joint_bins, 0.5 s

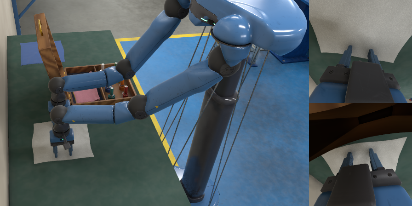R joints -5 32 60 0 -92 100, 619 -164 17, 0 0 -100, -100 8 0, 50. L joints -19 43 41 0 -84 -76, 634 26 17, 0 0 -100, -100 8 0, 50. Torso joints 740. Base. Camera 713 1041 1162, -33 -70 -64, -93 34 11

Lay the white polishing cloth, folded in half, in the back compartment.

128 130 121 128 133 128 112 128 132 117 128 135 128 114 128 128 128 128
